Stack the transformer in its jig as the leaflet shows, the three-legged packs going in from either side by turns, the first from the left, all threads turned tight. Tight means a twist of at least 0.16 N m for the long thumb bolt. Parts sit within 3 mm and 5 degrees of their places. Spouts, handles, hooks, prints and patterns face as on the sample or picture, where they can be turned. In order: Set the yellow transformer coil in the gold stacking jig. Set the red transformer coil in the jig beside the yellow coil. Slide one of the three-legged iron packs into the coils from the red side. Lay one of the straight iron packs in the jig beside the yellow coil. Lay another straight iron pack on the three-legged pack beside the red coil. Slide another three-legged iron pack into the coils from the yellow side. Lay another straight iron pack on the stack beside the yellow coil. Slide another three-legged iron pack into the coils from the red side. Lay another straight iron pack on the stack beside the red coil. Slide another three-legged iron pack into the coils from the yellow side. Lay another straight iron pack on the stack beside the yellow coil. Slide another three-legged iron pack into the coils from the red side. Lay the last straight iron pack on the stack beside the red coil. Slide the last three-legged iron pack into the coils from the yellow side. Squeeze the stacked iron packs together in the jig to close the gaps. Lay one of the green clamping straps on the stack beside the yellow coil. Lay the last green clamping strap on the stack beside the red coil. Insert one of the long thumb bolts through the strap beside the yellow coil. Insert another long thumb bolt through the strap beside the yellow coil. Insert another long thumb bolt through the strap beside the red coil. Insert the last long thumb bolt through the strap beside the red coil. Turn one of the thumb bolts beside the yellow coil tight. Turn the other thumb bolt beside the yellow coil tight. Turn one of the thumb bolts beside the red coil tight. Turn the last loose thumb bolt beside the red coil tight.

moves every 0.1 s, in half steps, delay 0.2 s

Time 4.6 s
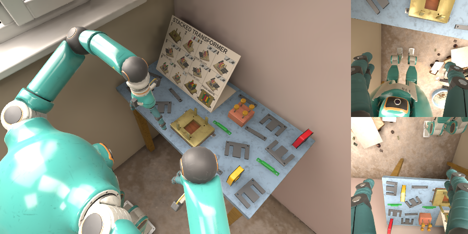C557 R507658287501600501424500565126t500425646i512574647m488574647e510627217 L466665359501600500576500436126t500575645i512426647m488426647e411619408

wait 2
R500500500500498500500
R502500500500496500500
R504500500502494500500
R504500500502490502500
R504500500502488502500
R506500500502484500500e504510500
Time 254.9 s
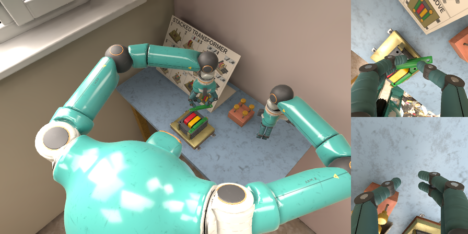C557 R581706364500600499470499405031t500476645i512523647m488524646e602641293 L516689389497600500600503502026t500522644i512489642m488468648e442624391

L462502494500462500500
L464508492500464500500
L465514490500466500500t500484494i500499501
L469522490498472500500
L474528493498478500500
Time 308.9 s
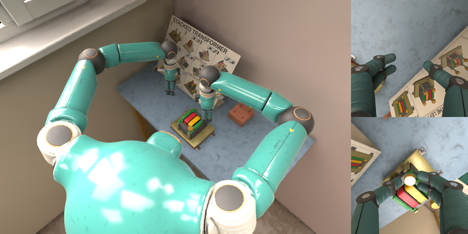C557 R521694379500600500504500400036t500473646i512526647m488526647e579637332 L485706426500600500519500598049t500534646i512468647m488468647e418633396

R492488500500486500500t500480499i500521499
R486496497500480500500
R484500497500478500500
R486502499500480500500
R486502499500480500500
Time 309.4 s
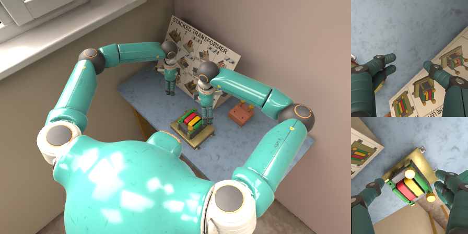C557 R519690379500600500517500401096t500443645i512556647m488556647e578636333 L485706426500600500519500598049t500534646i512468647m488468647e418633396

R486502497500478500500
R486502497500478500500
R486500497500480500500
R486500499500480500500
R486502499500478500500
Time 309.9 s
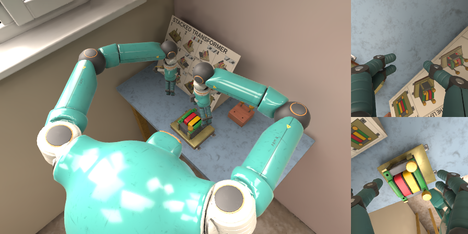C557 R515691379500600500536500407098t500442645i512557646m488557647e576636335 L485706426500600500519500598049t500534646i512468647m488468647e418633396

R486502499500478500500
R484500497500478500500
R484500497500480500500
R486502497500480500500
R488504499500480500500
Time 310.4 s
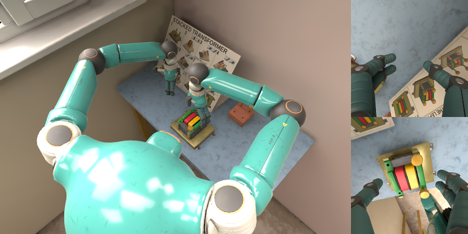C557 R511691378500600500554500416098t500442645i512557646m488557647e573636337 L485706426500600500519500598049t500534646i512468647m488468647e418633396

R488506499500482500500
R490512499500486500500
R494516500500492500500
R498518500500496500500
R500518500
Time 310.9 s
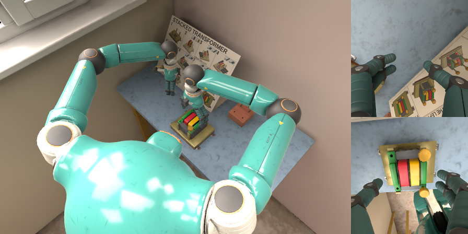C557 R508693378500600500567500425098t500442645i512557646m488557647e571637338 L485706426500600500519500598049t500534646i512468647m488468647e418633396

R500518498
R500516498
R500510500
hold
hold
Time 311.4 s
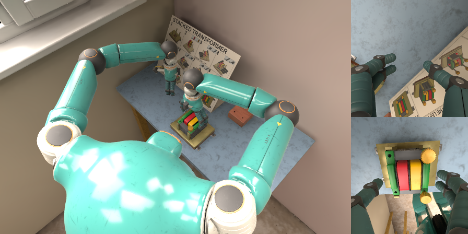C557 R508697378501600500568500426098t500442645i512557646m488557647e571639338 L485706426500600500519500598049t500534646i512468647m488468647e418633396

R502512498510500509500
R502522496519500517500
R504528496521500519500
R504530498521500519500
R502532498515500515500
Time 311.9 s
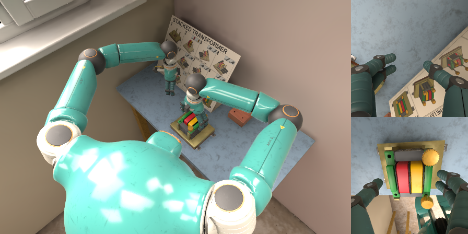C557 R508700378495600507567509427098t500442645i512557646m488557647e575642334 L485706426500600500519500598049t500534646i512468647m488468647e418633396

R500530498510500509500
R498526502506500506500
R498520504504500504500
R498512502
hold
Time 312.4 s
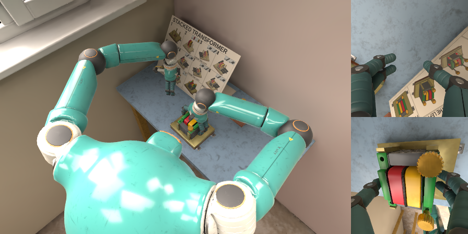C557 R508708378483596520565526429098t500442645i512557646m488557647e582650326 L485706426500600500519500598049t500534646i512468647m488468647e418633396

hold
hold
R500500502
R498500504
R496500504
R496500506
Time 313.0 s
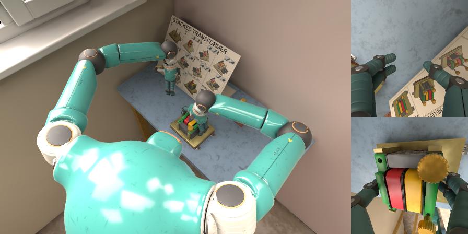C557 R508709378482596520565527429099t500442645i512557646m488557647e582651327 L485706426500600500519500598049t500534646i512468647m488468647e418633396

R496500506m500499500
R496500506i500498501m500498500
Ri500496501m500496500
Ri500495501
Ri500494501m500494500
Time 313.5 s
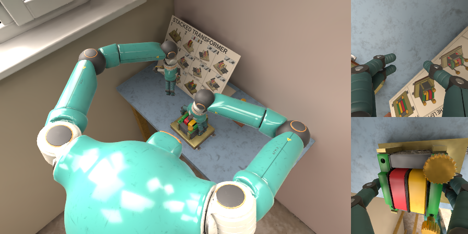C557 R507709379483596520565526429102t500442645i512561646m488560646e581651328 L485706426500600500519500598049t500534646i512468647m488468647e418633396

Ri500493501m500494501
Rm500493501
R500500500i500493501
R502500498i500493501m500493501
R504500496m500494501
R504500496i500495501
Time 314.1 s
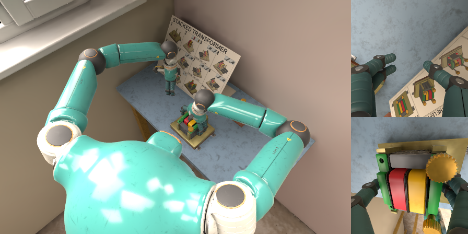C557 R507709379483596520565526429099t500442645i512557646m488557646e581651327 L485706426500600500519500598049t500534646i512468647m488468647e418633396

Ri500496501
hold
Ri500498500
Ri500499500m500499500
R500500500500500498500
R502502500492500494500i500499500m500500501
R502506498487500487500i500501500m500501500
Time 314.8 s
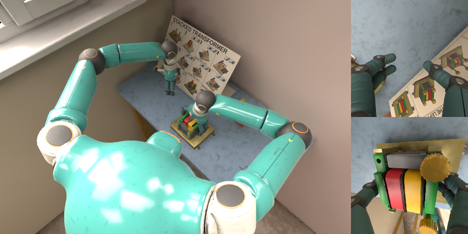C557 R508709378483596520565527429096t500442645i512554647m488554647e582651327 L485706426500600500519500598049t500534646i512468647m488468647e418633396

R502506498489500487500i500502500m500502500
R502504496492500494500m500502499
R504502496i500502499
R504500496
R504500494i500501500m500501500
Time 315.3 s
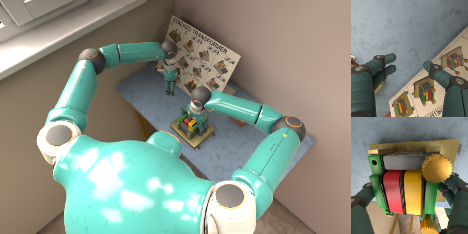C557 R509711377490599512567516427097t500442645i512556647m488556647e578649330 L485706426500600500519500598049t500534646i512468647m488468647e418633396

R504500494i500501500
R504500496
R504500496t500502501
hold
hold
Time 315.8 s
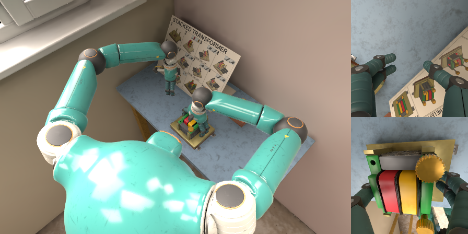C557 R510710377490599512567516427100t500440645i512557647m488557647e579649330 L485706426500600500519500598049t500534646i512468647m488468647e418633396

R498500502t500504501
R496502506t500505501
R494500506
R496500506t500503500
Rt500501500
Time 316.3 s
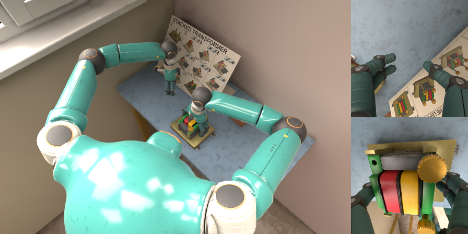C557 R509711377490599512567516427097t500443646i512557647m488557647e578649330 L485706426500600500519500598049t500534646i512468647m488468647e418633396

R498500502t500499500
Rt500498500
hold
R500498500498500498500
R496490504490500491500
R494482508485500485500
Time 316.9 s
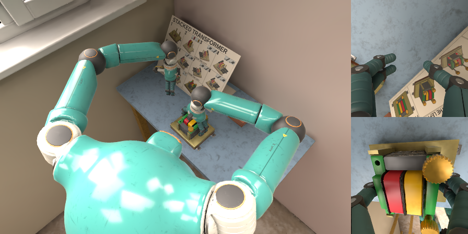C557 R509710378490599512567516427098t500443646i512557647m488557647e577649331 L485706426500600500519500598049t500534646i512468647m488468647e418633396

R494482508485500485500
R494488506489500489500
R496494506
R498498506
R496500504
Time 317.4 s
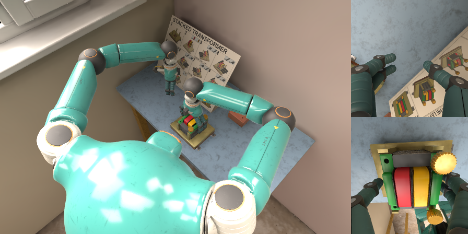C557 R507707379500600501567501426098t500442646i512557647m488557647e570645338 L485706426500600500519500598049t500534646i512468647m488468647e418633396

R496500504
hold
R498500502
R502500498i500498500m500498500
R504500494i500497501
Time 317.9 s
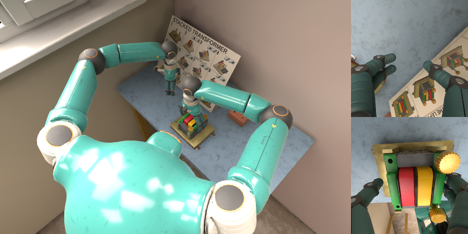C557 R507707380500600501567500426100t500442646i512559646m488559646e569645338 L485706426500600500519500598049t500534646i512468647m488468647e418633396

R506500494
R506498494i500499500
hold
hold
Ri500501500
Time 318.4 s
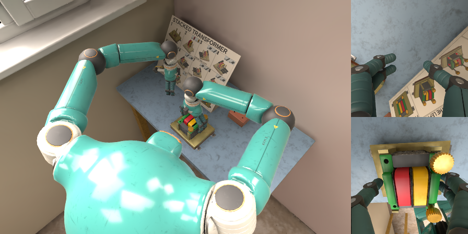C557 R508707379500600501567501426098t500442646i512556647m488557646e570645338 L485706426500600500519500598049t500534646i512468647m488468647e418633396

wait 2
R496500504
R494500506
R494500506
R496500506
R496500506
hold
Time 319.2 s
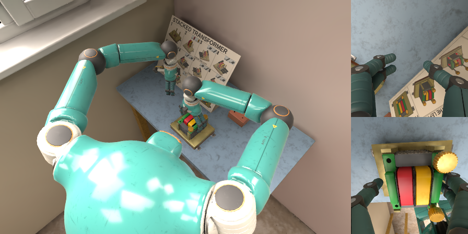C557 R507707380500600501567500426099t500442646i512558647m488558646e569645338 L485706426500600500519500598049t500534646i512468647m488468647e418633396

Ri500498500
Ri500497500m500498501
R502500498m500497501
R506500492
R508500492i500496501m500497501
R506500494i500499500m500499500
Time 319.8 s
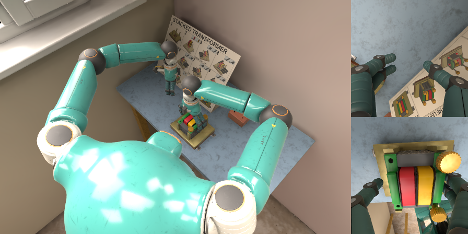C557 R507707380500600501567501426099t500442646i512558646m488558647e570645338 L485706426500600500519500598049t500534646i512468647m488468647e418633396

hold
Ri500501500m500501500
hold
Ri500501500
R500498500
R502480498498500498500
R502458496
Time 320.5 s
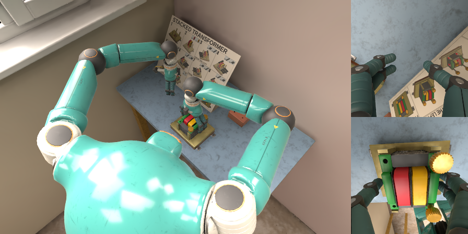C557 R508706379500600501567501426098t500442646i512557647m488557647e570645337 L485706426500600500519500598049t500534646i512468647m488468647e418633396

R502442496
R506438498t500504499i500495500m500497499
R526448493t500512499i500488500m500489499
R549462487i500488500m500489500
R565478486t500509500i500488500m500488500
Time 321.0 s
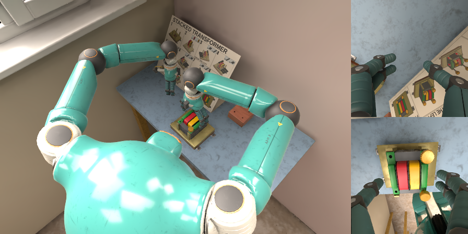C557 R509694378501600501567500426094t500444646i512555646m488555647e571639338 L485706426500600500519500598049t500534646i512468647m488468647e418633396

R573490488t500505500i500488500m500487500
R574498494t500504500i500488500m500488500
R572500500t500505500i500488500m500488500
R572500508t500507500i500488500m500488500
R569502512t500512500i500489500m500488500
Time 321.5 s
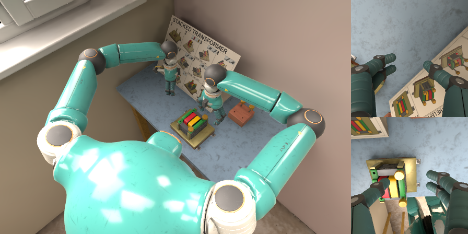C557 R530689375501600500567500426062t500457645i512535647m488536647e585635325 L485706426500600500519500598049t500534646i512468647m488468647e418633396

R567502520t500512500i500495500m500495500e519490475
R563504526t500512500i500495500m500495500
R560504533t500501500i500498500m500498500
R558508539t500503499i500494499m500494499
R556508545500500500500t500501500i500499500m500499500
